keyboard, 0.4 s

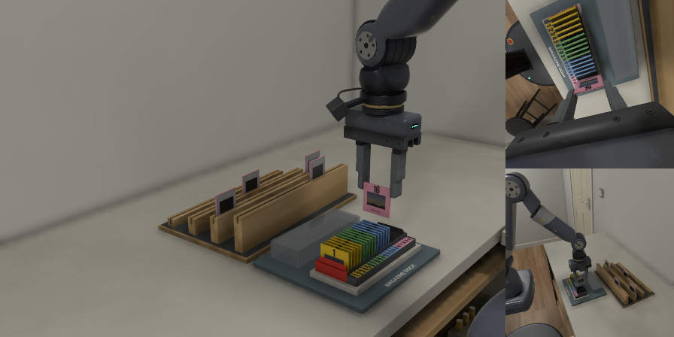R 192 333 853, 0 100 0, -70 0 72, 49. Base. Camera 458, -1 33 94, 100 3 0

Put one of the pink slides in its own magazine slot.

> d4 f5 s4 q2 x5
